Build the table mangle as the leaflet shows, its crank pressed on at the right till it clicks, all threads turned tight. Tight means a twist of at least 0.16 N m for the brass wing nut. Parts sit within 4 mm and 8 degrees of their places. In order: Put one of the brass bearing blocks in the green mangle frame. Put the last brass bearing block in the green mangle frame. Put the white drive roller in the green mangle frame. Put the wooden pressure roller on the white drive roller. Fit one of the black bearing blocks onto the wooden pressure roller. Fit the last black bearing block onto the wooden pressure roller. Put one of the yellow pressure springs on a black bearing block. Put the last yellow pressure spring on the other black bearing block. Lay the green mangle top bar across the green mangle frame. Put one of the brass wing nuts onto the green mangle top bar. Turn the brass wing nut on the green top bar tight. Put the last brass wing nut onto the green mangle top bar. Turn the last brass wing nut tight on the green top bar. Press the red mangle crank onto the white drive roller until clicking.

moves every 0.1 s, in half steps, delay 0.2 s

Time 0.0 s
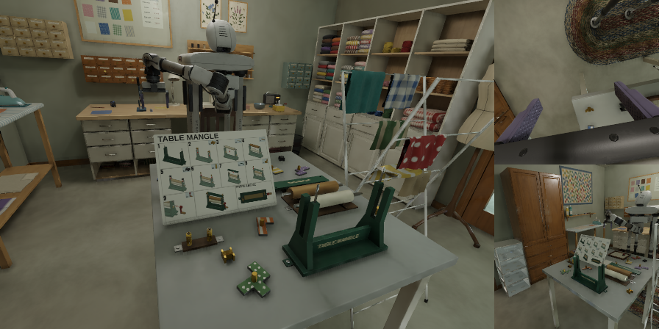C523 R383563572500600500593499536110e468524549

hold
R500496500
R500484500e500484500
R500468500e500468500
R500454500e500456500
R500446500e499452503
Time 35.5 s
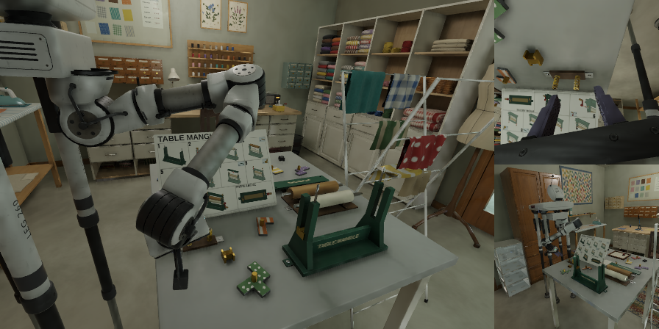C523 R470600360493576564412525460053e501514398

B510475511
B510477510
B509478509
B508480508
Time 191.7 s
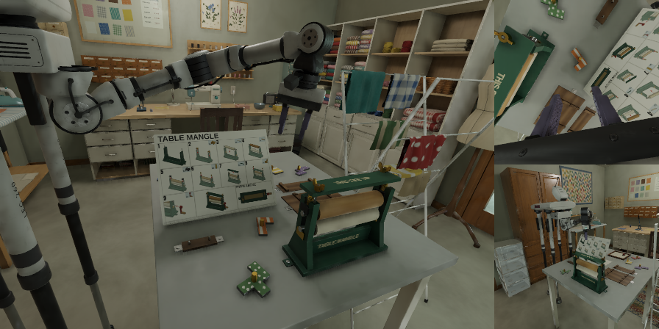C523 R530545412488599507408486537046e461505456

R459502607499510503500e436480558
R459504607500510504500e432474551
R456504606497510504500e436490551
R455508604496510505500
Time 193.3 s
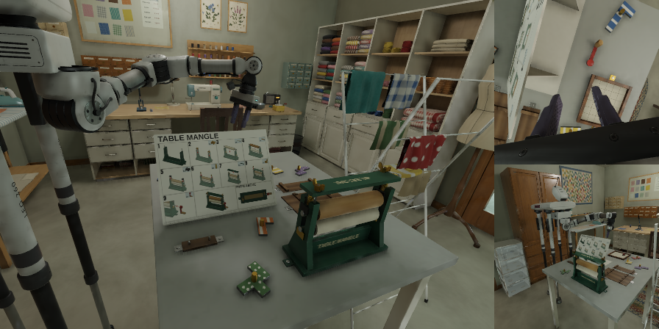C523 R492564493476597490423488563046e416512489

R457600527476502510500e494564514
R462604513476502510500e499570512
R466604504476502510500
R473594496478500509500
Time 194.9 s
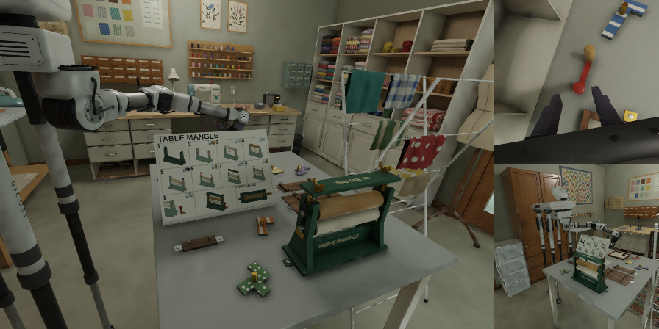C523 R476607499461582457426500567046e417536492

hold
hold
hold
hold
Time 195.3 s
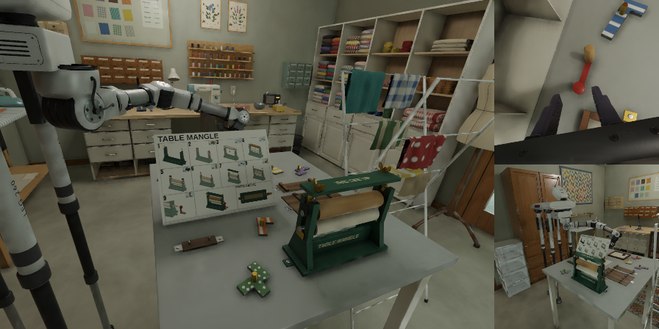C523 R476607499462582457426500567046e418533492

R494520492
R486538487
R483552484
R485552485
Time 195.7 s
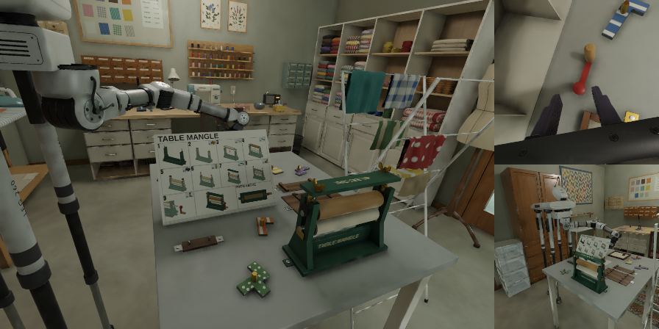C523 R474611498461582457426500567046e417535492

R488546486
R492540489
R492532493
R495526494
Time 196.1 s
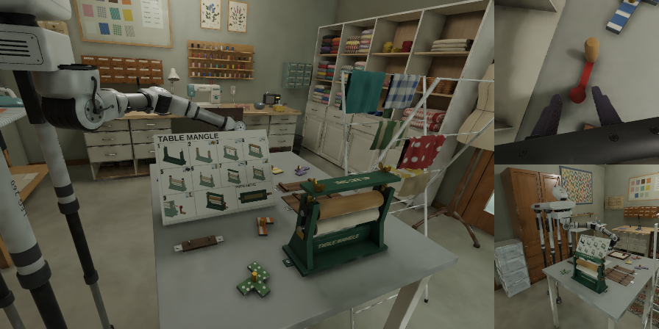C523 R472621495461582457426500567046e415540492

R495514496
hold
R500498500
hold
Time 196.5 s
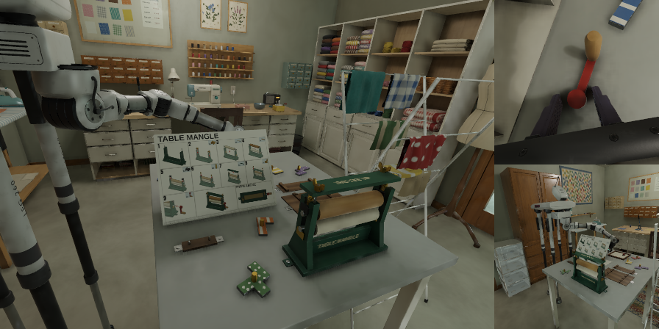C523 R471624494461582457426500567046e414542492

R500500500500500500460
R500500500500500500460
R500500500500500500460
R500500500500500500460
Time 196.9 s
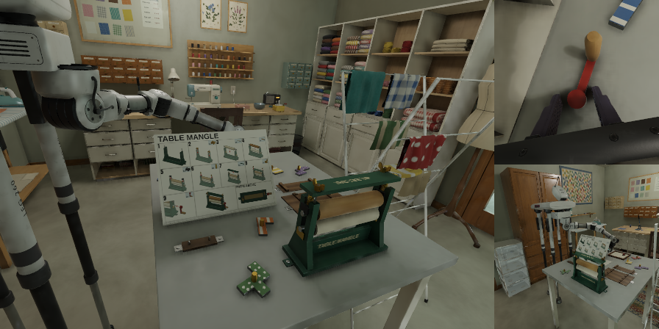C523 R471624494462582457426500567041e414541492

R500500500
hold
R500496500
R500478500
R500456500
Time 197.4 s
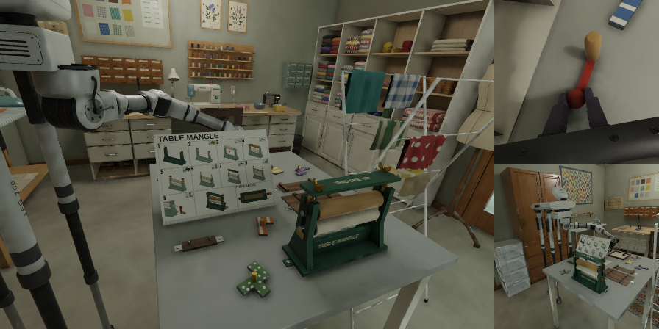C523 R471624494462582457426500567025e414541492

R501428502510502502500
R501410502521502505500e492422502
R504396503526502507500e498408496
R503392501526500507500
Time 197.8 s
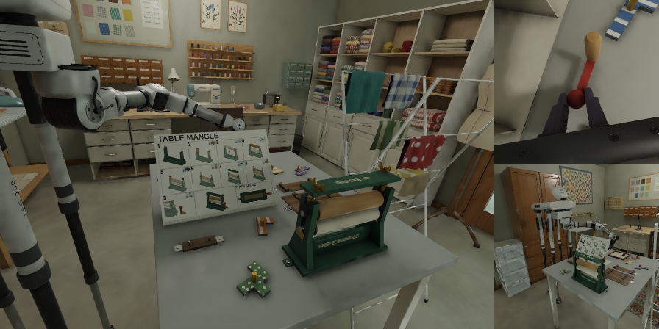C523 R471611495460584464426494567025e412531493

R507388496528500506500
R510390493527502504500
R514390488526502502500
R516392487526500502500
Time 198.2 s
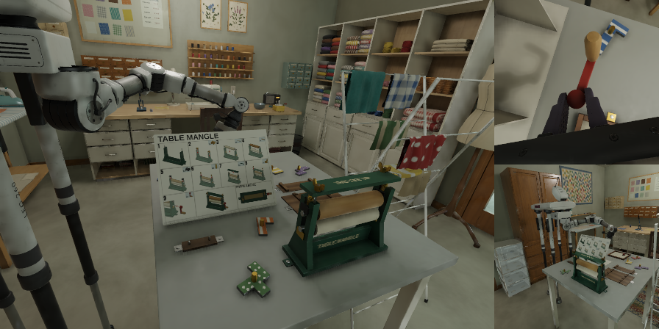C523 R472588494457588481427478565025e411513491

R519394481525500500500
R523398475526500498500e511424465
R527400466525498496500e508438469
R531404457525496492500e509460477
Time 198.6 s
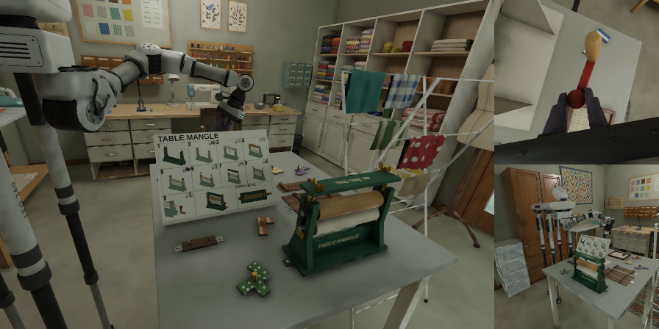C523 R476566490458591498427467560025e412497485

R535414446524494490500e510482488
R536426434525492487500e512480485
R533444420525488483500e516486487
R529460408525484478500e518486486
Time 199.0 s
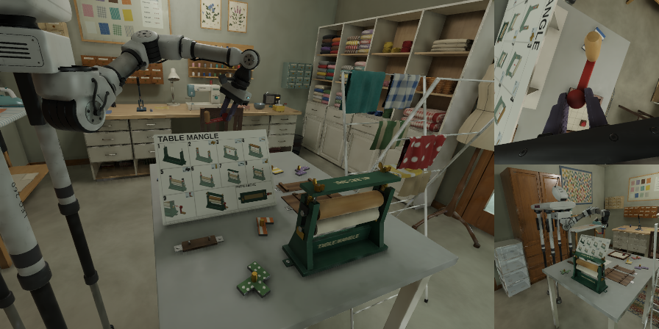C523 R482550481463592511423463552025e414492482

R523482402522482477500e520500494
R515500400522480477500e524502494
R505520398522478477500e529516499
R497530400519478476500e530508493
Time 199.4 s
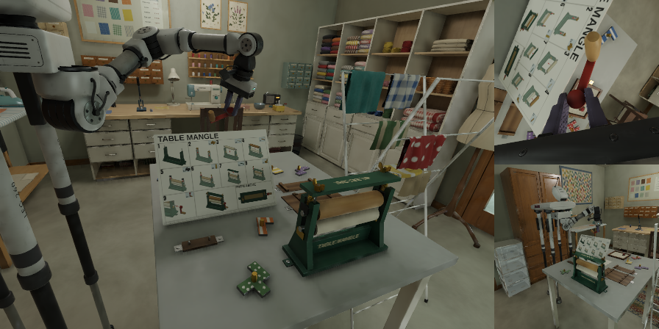C523 R488544460477594526411469534025e418489479

R489540402518478477500e537514492
R482544405518476479500e545514488
R475552409518476479500e551508480
R473554413518478479500e554496470
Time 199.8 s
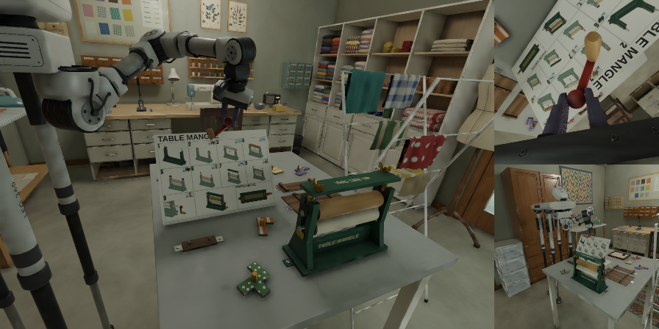C523 R487550441486593535404479518025e424491478

R467554416518478479500e566516470
R464556417519478481500e575520463
R461558421519480484500
R458560423519480484500
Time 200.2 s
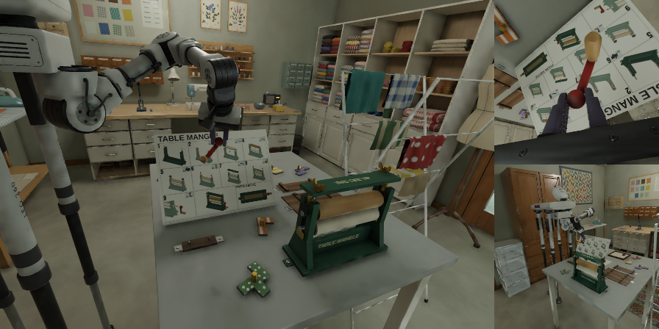C523 R481561424493588547400492500025e435493473

R453560423519480484500
R451560424519480484500
R450558425519480484500
R446558427519480484500
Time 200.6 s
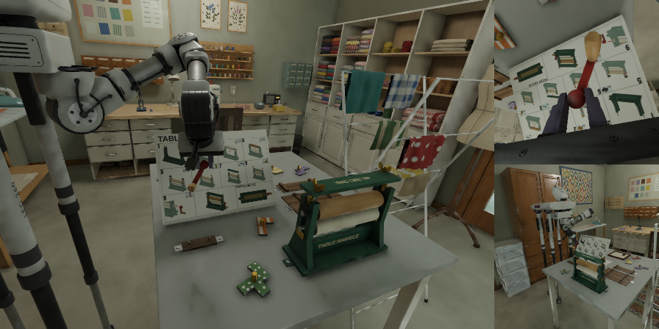C523 R471574408496581559401505486025e452494458

R443560430519482485500
R443560430519482485500e566542371
R443558433518482486500e552544369
R444554436518484486500
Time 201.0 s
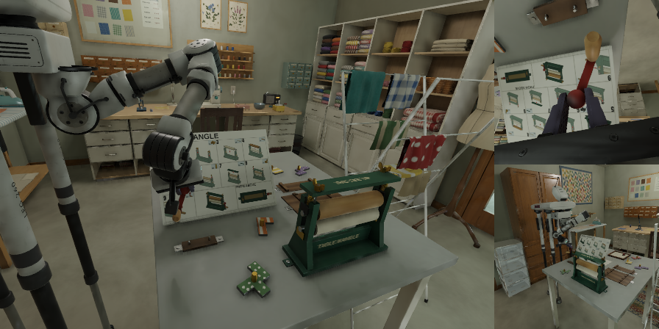C523 R460586393497572570405520475025e470499435

R449546445515486490500
R457538457511488492500
R475522474506492495500
hold
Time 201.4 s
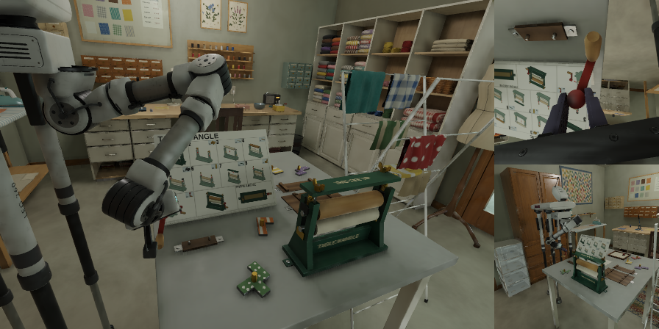C523 R448597380495562578411533468025e479512405

R499500498
hold
hold
B500499501
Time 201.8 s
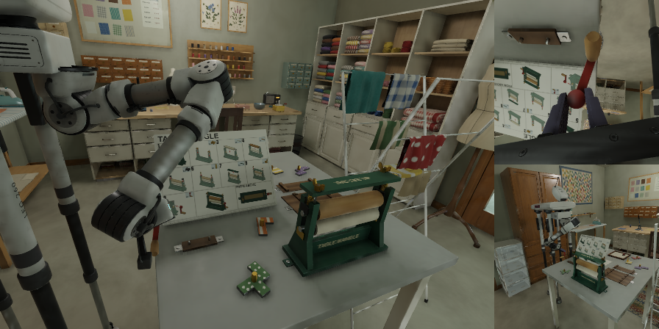C523 R447598379494561579412534467025e479513403

B500497502
B499494503
B498491505
B497489506
B497487508
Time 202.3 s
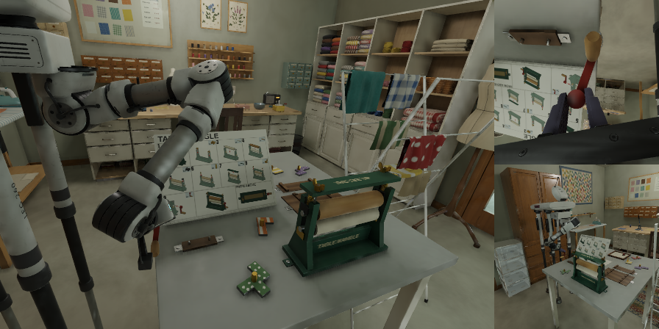C523 R448598378493562579412534466025e480513402

B497485509
B496482511
B495480512
B495477513
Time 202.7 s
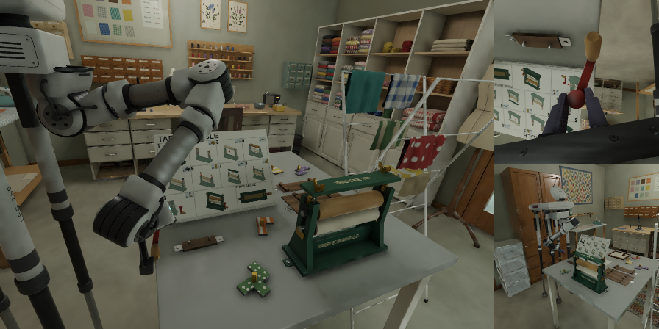C523 R449598375491562578413534464025e480513400

B495475514
B494473516
B494472517
B493470518
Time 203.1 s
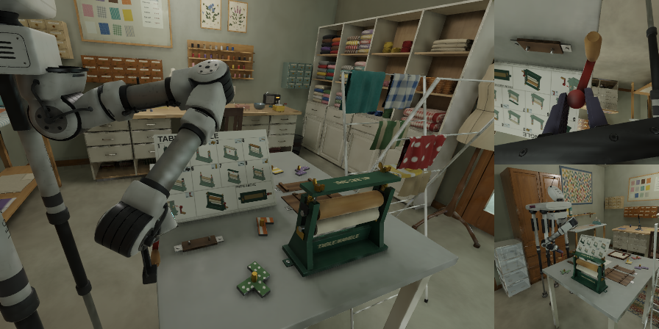C523 R450598370489562578414534461025e481513396

B493467519
B492465521
B492464522
B492462522
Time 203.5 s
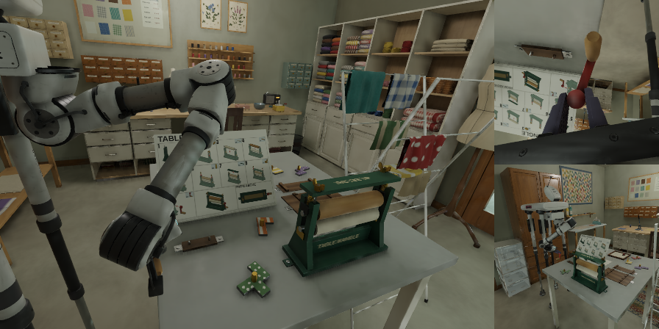C523 R454598362484562577417534456025e482513390

B492461523
B492459524
B491458525
B491456526
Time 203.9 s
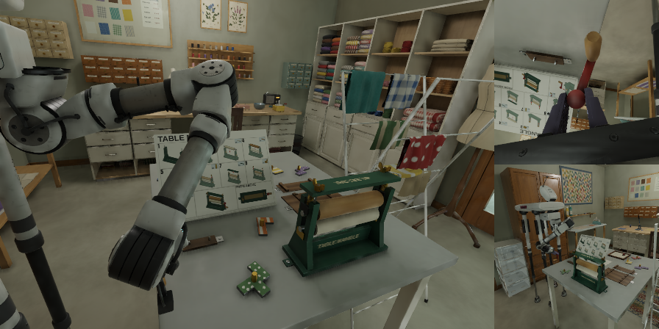C523 R458598354479562576420534450025e484513383

B491455526
B491455527
B490454527
B490453528
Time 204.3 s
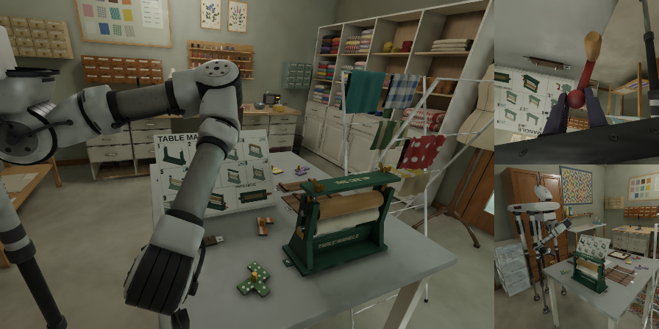C523 R463598344473562574424534444025e488513376

B490452528
B490452529
B490451529
B490451529
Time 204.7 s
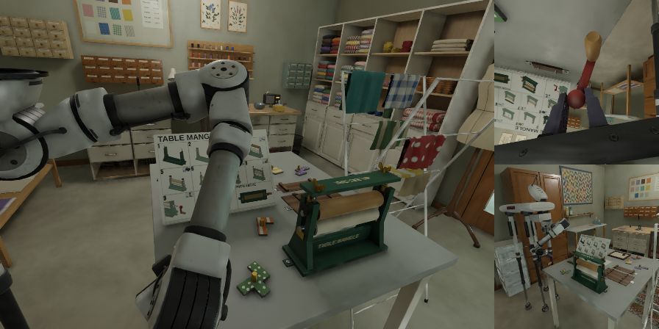C523 R469598335467562572429534438025e491513369

B490451529
B490451529
B490451529
B489452528
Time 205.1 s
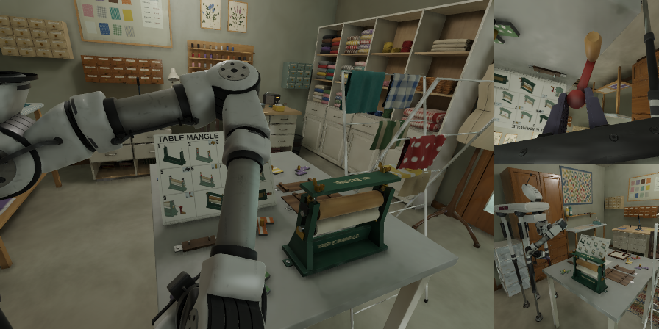C523 R477598326461562569434534433025e496513361

B489452528
B490452528
B491453528
B491454527
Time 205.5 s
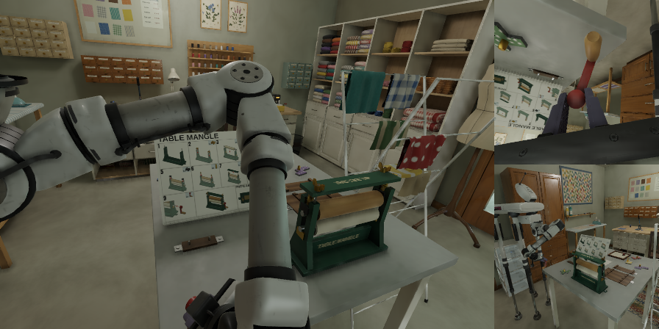C523 R484598317456562565440534427025e501513354

B490455527
B490455526
B491456526
B492458525
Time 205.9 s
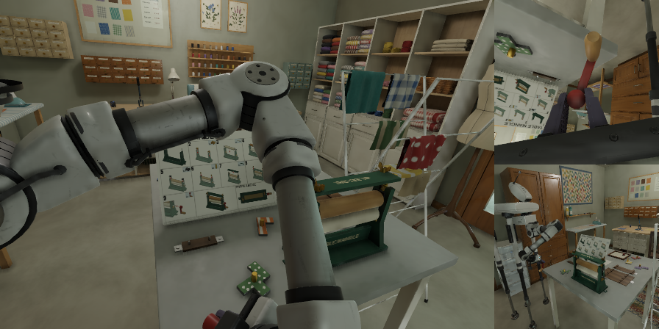C523 R493598310451562562446534423025e506513348

B492460524
B491461523
B491462522
B492464522
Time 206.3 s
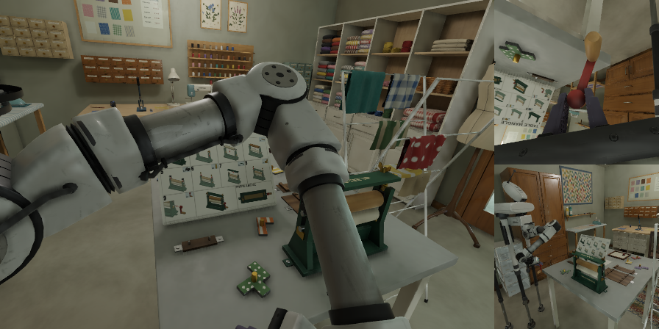C523 R500598305447562558451534419025e511513343

B493465520
B493467519
B493469518
B494472517
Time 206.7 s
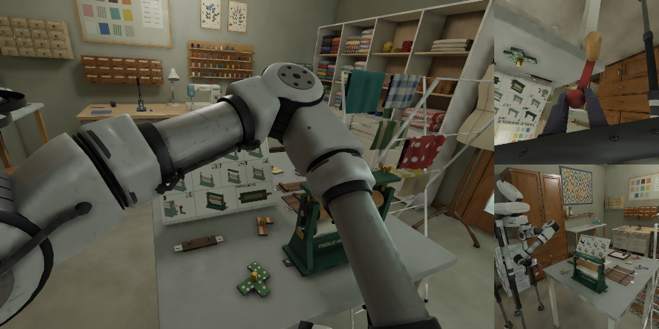C523 R507598300444562555456534417025e514513340

B494474516
B495476515
B495477513
B496480512
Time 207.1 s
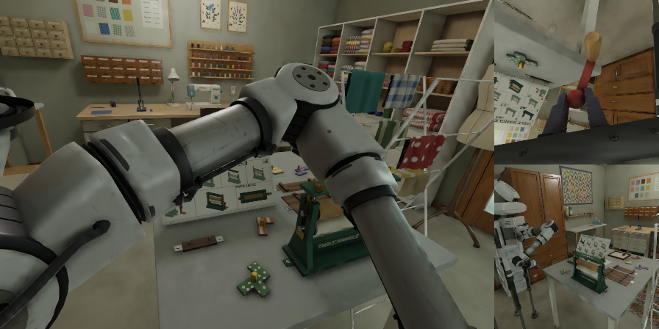C523 R512598297441562552460534415025e518513337

B496482510
B496485509
B497487508
B498490507
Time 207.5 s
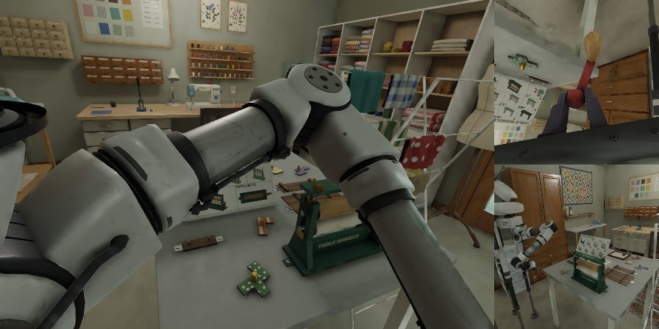C523 R517598294439562550463534414025e522513334

B498492505
B498494503
hold
B500498501
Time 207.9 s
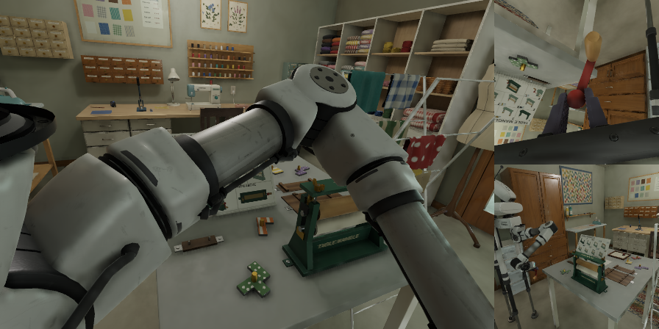C523 R519598294438562549464534413025e523513334

B501498501
B502495503
B504493504
B505489506
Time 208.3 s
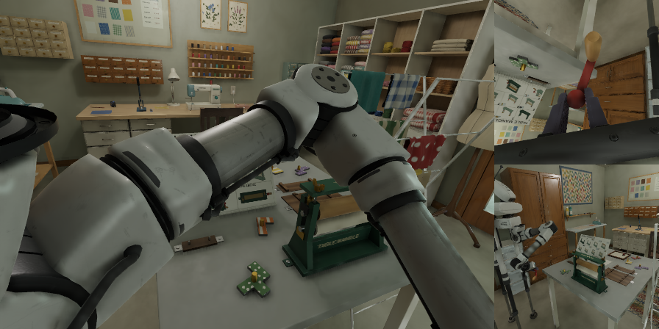C523 R519598294438562549464534413025e523513333

B506487507
B506484509
B508482510
B509479512
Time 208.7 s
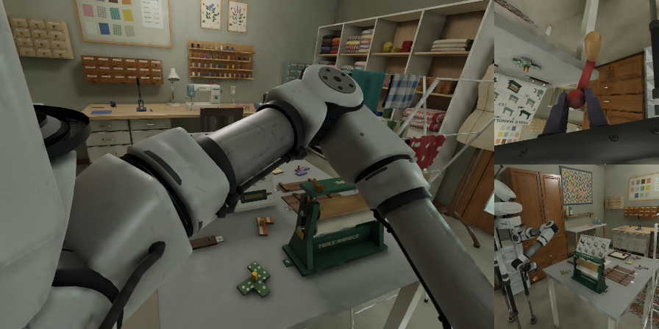C523 R523598296437562548466534412025e527513335

B510477513
B511474515
B512472516
B513470517
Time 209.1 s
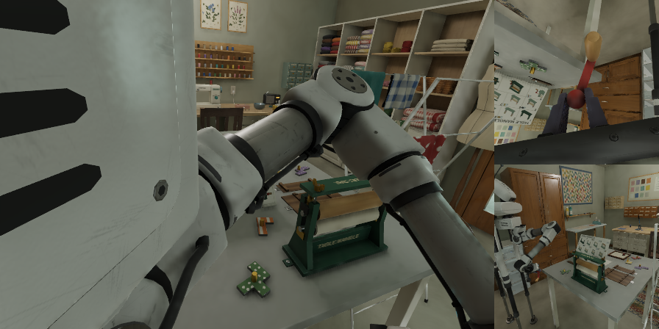C523 R530598298436562546469534411025e531513338

B514468518
B516466519
B517464521
B517462522
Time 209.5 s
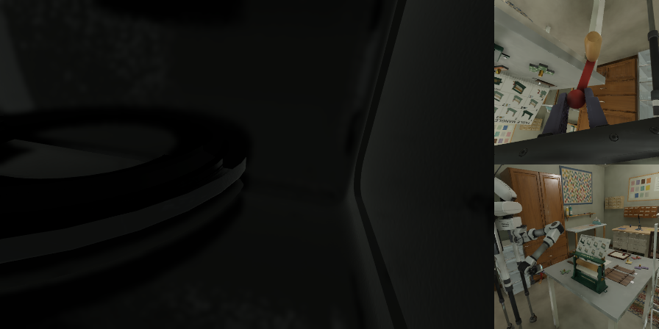C523 R539598303434562542474534410025e538513343

B517460523
B518459523
B519458524
B520457524
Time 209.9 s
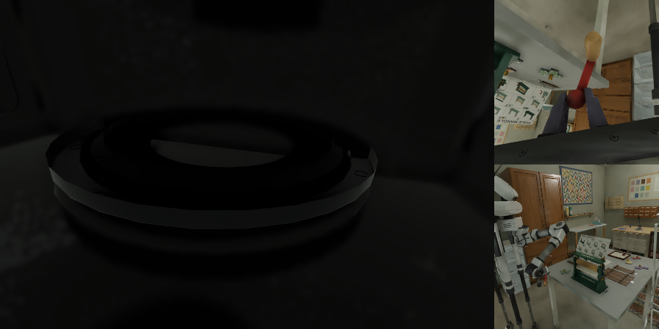C523 R551598310431562538479534408025e547513350

B520455525
B520454526
B521453527
B521453527
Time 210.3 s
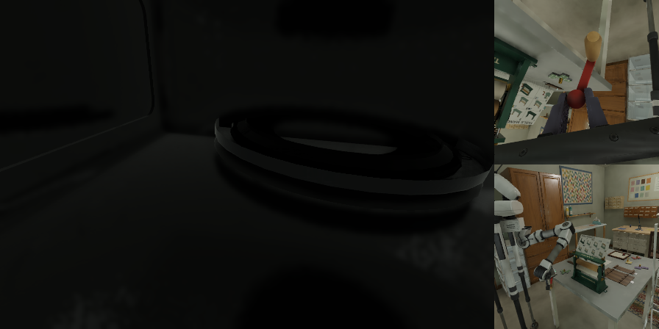C523 R563598319429562533486534407025e557513358

B522453527
B521453527
B522452527
B521452527
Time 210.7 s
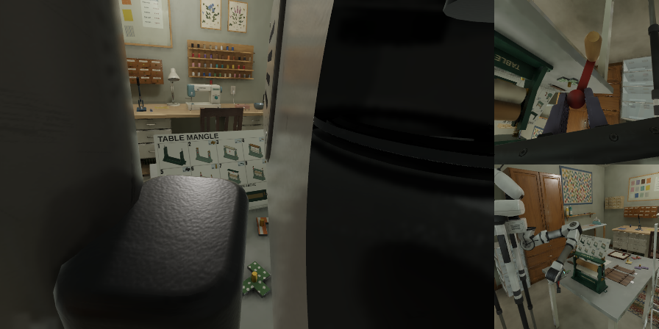C523 R576598330426562527493534406025e567513368

B522452527
B521453527
B521453527
B521454526
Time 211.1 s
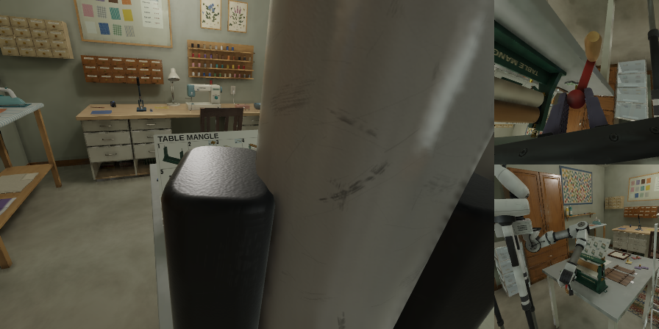C523 R589598342424562522501534406025e576513379

B521455526
B520456525
B519456525
B519457524
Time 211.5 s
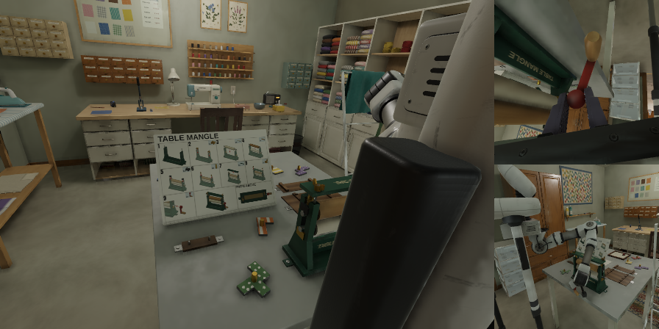C523 R601598355423562515509534406025e586513393

B518459523
B518461522
B517463522
B516464521
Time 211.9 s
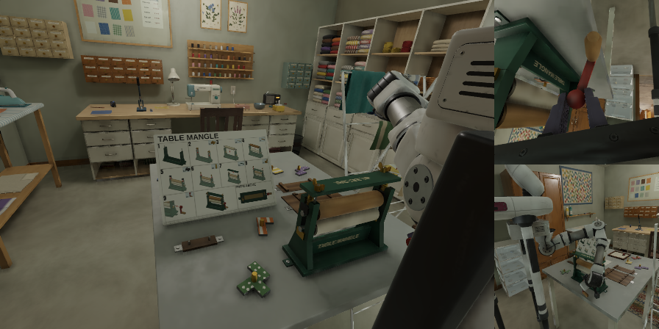C523 R609598366422561510514534407025e591513401

B515466519
B514468518
B513470517
B512472516
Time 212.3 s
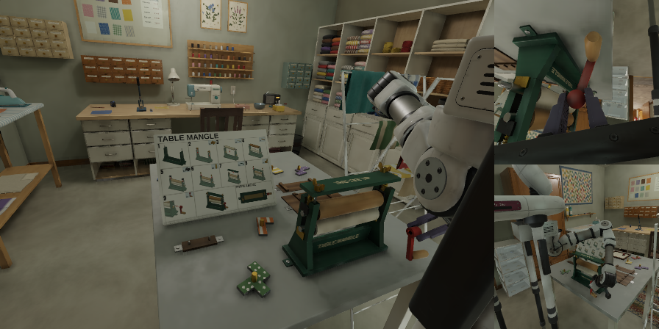C523 R616598376421561506520534408025e596513410

B511474514
B510477513
B509480512
B508482510
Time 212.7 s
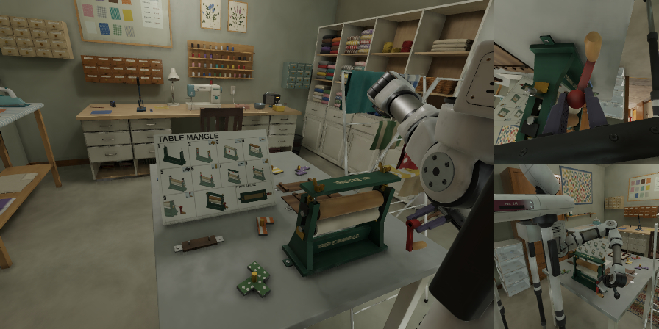C523 R621598384421561502524534409025e600513418

B507484509
B506487507
B504490506
B503493504
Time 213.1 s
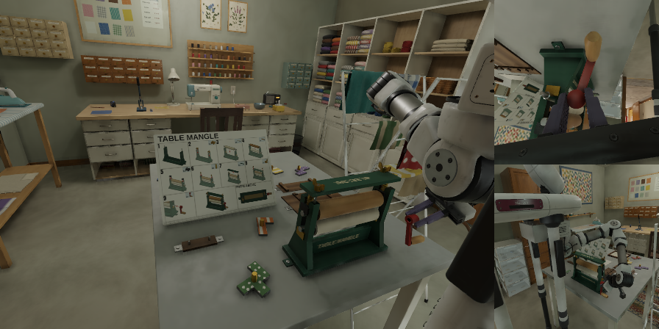C523 R624598390421561500526534410025e602513424

B502495503
hold
hold
B500499500
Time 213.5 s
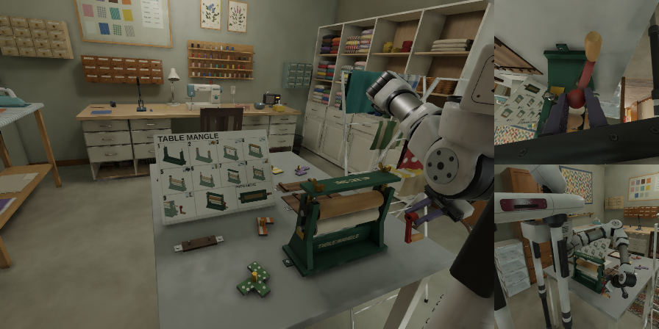C523 R625598392421561499527534410025e603513425

B501498501
B501497502
B502496503
B502495503
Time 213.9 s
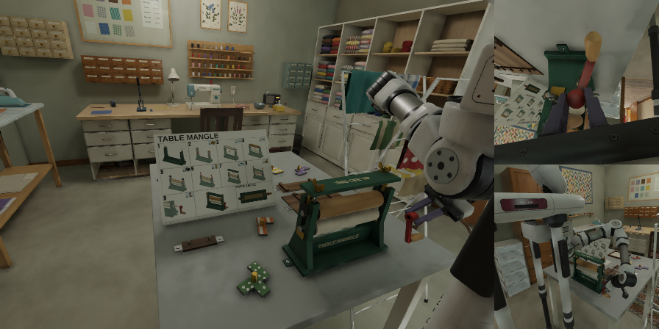C523 R625598392421562499527534410025e603513426

B503494503
B503494503
B503493504
B503492504
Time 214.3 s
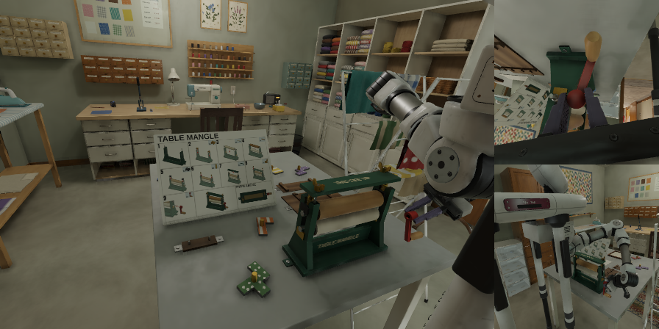C523 R625598394421562498528534410025e603513427

B503491505
B504491505
B504491505
B504491505
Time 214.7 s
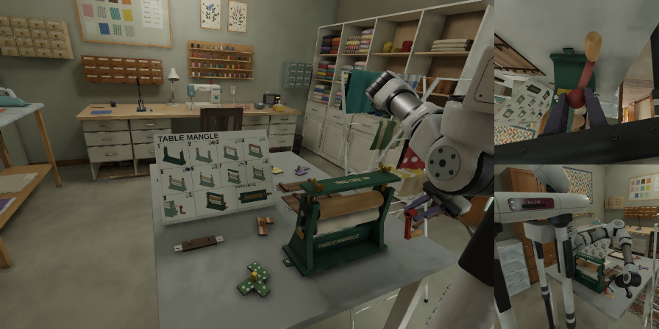C523 R627598396421562497529534411025e604513429

B504490506
B505490506
B505490506
B504490506
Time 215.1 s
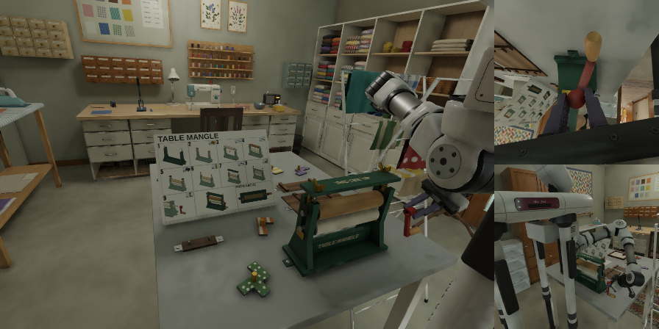C523 R628598400421562496531534411025e605513432

B504489506
B504489506
B505490506
B504490505
